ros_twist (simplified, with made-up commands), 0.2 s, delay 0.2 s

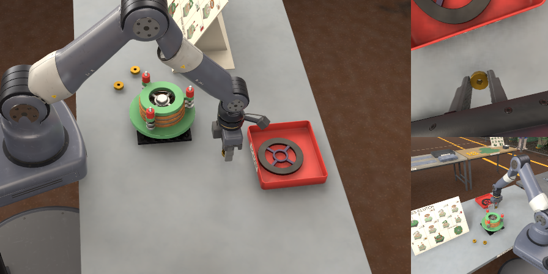R 523 -167 842, 0 -1 -100, -30 -95 0, 28. Base. Camera -95 -1137 2277, 31 56 -77, 90 -44 5

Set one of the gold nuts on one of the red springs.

twist: {linear: {x: 0.001, y: 0.004, z: 0.063}, angular: {x: 0.00, y: 0.01, z: 0.13}}
gripper: {position: 0.000}
cmd_vel: {linear: {x: 0.000, y: 0.000}, angular: {z: 0.00}}
